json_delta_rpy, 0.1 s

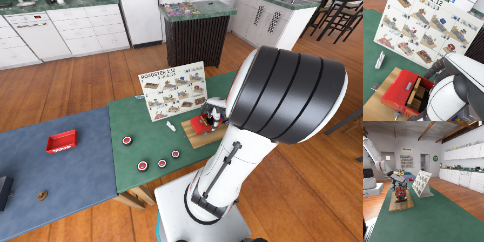R 411 -210 98, 0 21 -98, 100 -2 0, 75, tips 21 0 177, 22 132 178, 9 61 103, -14 57 89, -31 57 79. Base. Camera 9 126 733, 56 -24 -79, -39 -92 0

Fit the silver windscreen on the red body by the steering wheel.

{"arm": {"middle": {"middle_x": 0.0, "middle_y": 0.0, "middle_z": 1.4}, "ring": {"ring_x": 0.1, "ring_y": -2.2, "ring_z": 1.3}}}
